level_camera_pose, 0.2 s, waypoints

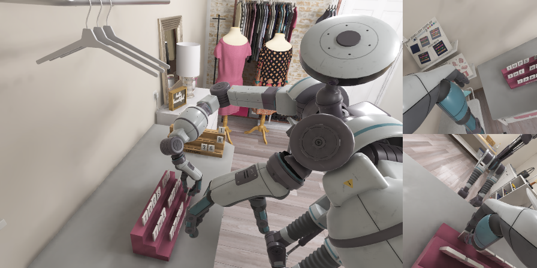R -25 809 841, -16 98 -10, 96 13 -25, 1, tips 21 46 153, 30 67 154, 6 69 154. L 76 398 318, 1 100 0, 100 -1 -2, 119, tips 21 14 152, 30 -130 154, 6 -130 154. Base. Camera 894, 2 50 87, 100 -5 0
R494702460484598490596513475001t500500500i500500500m500500500 L519600330501600500600499498119t500500500i500500500m500500500 B500500500

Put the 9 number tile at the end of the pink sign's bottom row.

R492705459490600501597510477000t501513496i499491497m500495498 L519599329500600500600500498119
